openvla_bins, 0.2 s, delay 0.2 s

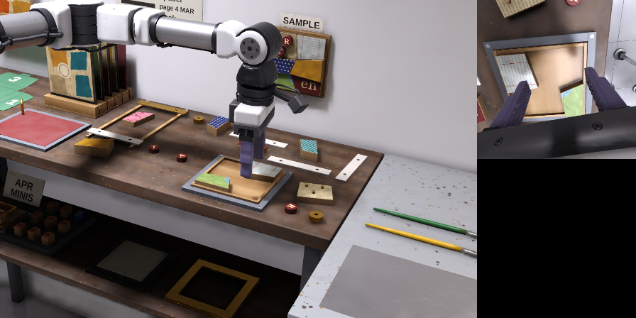R 26 4 1179, -4 90 44, -29 41 -87, 72. Camera 592, 5 -89 -44

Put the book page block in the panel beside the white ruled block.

159 137 129 127 120 124 167
